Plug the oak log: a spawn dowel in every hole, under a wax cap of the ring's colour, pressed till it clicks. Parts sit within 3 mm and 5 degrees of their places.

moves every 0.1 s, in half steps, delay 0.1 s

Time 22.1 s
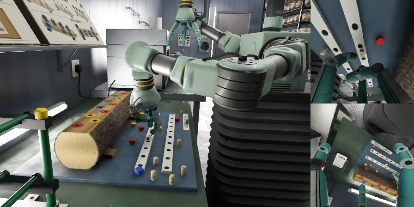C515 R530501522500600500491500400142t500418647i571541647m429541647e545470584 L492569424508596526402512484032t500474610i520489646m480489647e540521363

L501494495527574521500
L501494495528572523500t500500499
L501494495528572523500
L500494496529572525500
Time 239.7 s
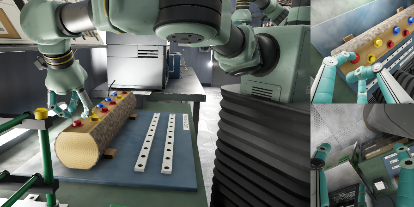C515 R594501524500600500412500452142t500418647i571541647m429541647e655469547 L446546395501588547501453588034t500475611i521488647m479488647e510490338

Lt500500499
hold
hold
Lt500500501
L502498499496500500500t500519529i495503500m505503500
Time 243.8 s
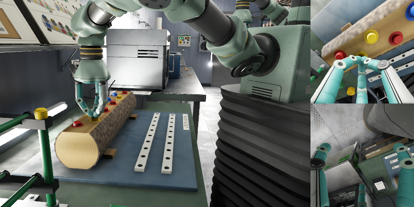C515 R594501524500600500412500452142t500418647i571541647m429541647e655469547 L455551404500600500513500599000t500503646i505495646m494495646e499476351

Lt500481488i477515482m524515482
Lt500480487i475516480m525516480
hold
hold
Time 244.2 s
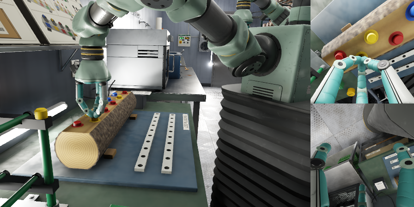C515 R595501524500600500412499452142t500418647i571541647m429541647e654469547 L455551404499600500513500599000t500503646i506495646m494495646e499476351

L502500499
L499484503
L489478521501506497500e482502517
L477476544500512500500e465512530
L470484562500518500500
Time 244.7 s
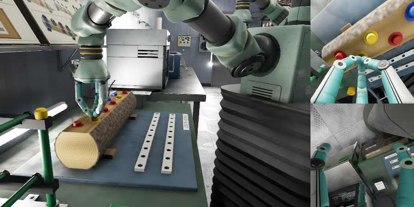C515 R594501524500600500412500452142t500418647i571541647m429541647e654469547 L454550405500600500514500599000t500504646i506495646m494495646e498475352

L466496569500520500500
L475508552
L487518529501508502500
L498524508
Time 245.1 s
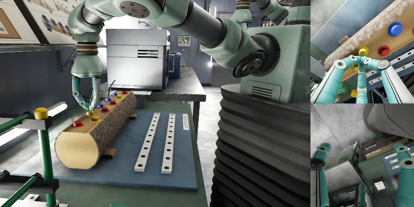C515 R594501524500600500412500452142t500418647i571541647m429541647e655469547 L449549415500600500524500597000t500504646i506495646m494495646e490479359

L502526499t500482489i478514483m522514483
L503520498t500489493i486509490m514509490
Lt500483489i479513483m521513483
Lt500480487i476515480m524515480
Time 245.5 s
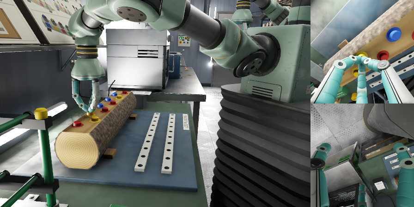C515 R595501524500600500412500452142t500418647i571541647m429541647e655469547 L448551416499600500524500597000t500504646i506495646m494495646e489480360

hold
Lt500480487i475516480
hold
L502522496
L502528496
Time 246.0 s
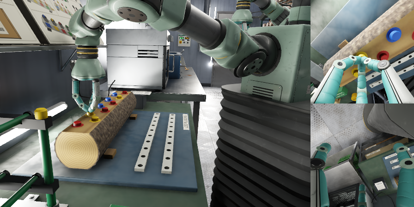C515 R594501524500600500412500452142t500418647i571541647m429541647e654469547 L448551416499600500524500597000t500503645i505495645m494495645e489480360

L502530496
hold
Lm525516481
hold
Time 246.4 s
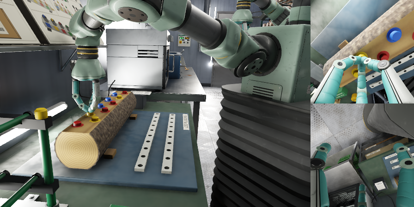C515 R595501524500600500412499452142t500418647i571541647m429541647e654469547 L448551416498600501524500597000t500503645i505495645m494495645e489481360

hold
L503504498
L505484501498502497500
L519478517498508497500
L538474536499514498500
L555482553500518500500m525516480
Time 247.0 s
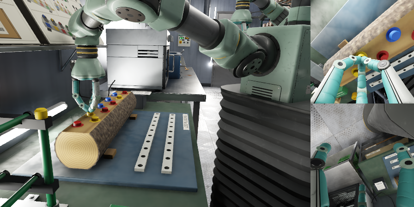C515 R594501524500600500412500452142t500418647i571541647m429541647e654469547 L448550417500600500525500597000t500504646i505495646m494495646e489480360

L562492558500518500500t500479487e479520519
L544506543503514501500
L525518522
L509530507
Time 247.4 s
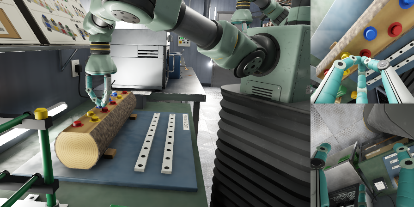C515 R594501524500600500412500452142t500418647i571541647m429541647e655469547 L457549426500600499535501594000t500504646i505495646m494495646e487481363

L504538500500500500500t500481488i478514483m522514482
L503530498t500489493i486509490m514509490
L503530498t500483488i479514483m521513483
Lt500480487i476516480m524515480
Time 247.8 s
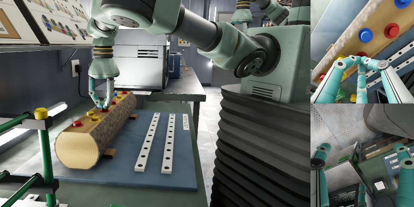C515 R595501524500600500412500452142t500418647i571541647m429541647e654469547 L457551427498600501536500593000t500503646i506495646m494495646e486483362

Lm525516480
hold
Lm524516481
L501516497
L501492497
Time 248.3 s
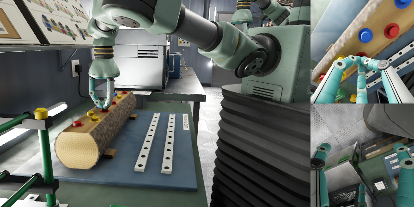C515 R595501524500600500412499452142t500418647i571541647m429541647e654469547 L457551427498600501535500594000t500503645i506495645m494495645e486483363

L494480510498504497500
L482474532499510498500
L472476554500516500500m525516480
L468488568500520500500
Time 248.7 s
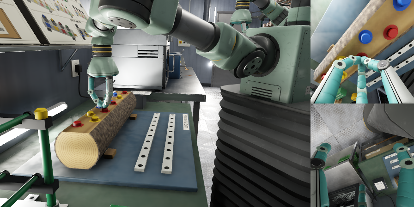C515 R593501524500600500412500452142t500418647i571541647m429541647e654469547 L455549429500600500538500592000t500503646i505495645m494495646e483484366

L473502560500518500500i475516480
L483514538
L493522516
L499532503e490532503
